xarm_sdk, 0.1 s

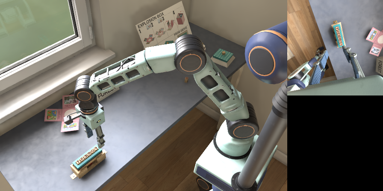R 469 330 201, 2 0 -100, 99 -11 2, 60. Base. Camera -90 722 1108, 44 -55 -71, -78 -62 0
arm.set_servo_cartesian([469.3, 330.1, 201.0, 178.8, 0.1, 83.8])
arm.set_gripper_position(368)
base.move(0.0, 0.0, 0.0)

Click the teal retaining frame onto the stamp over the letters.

finish()
